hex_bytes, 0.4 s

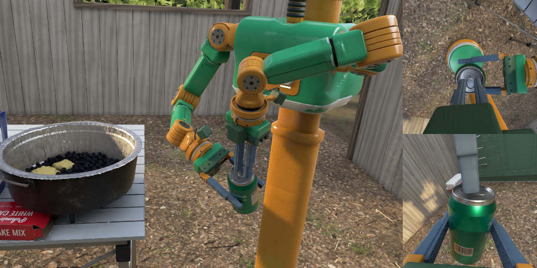R 130 422 710, 73 38 -57, -68 43 -59, 64. L 109 350 691, 5 95 30, -70 -18 69, 15. Camera 508, 2 37 93, 100 -5 0

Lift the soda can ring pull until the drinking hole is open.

8008008008008008004FE7ED80582E8097E17FBCFF
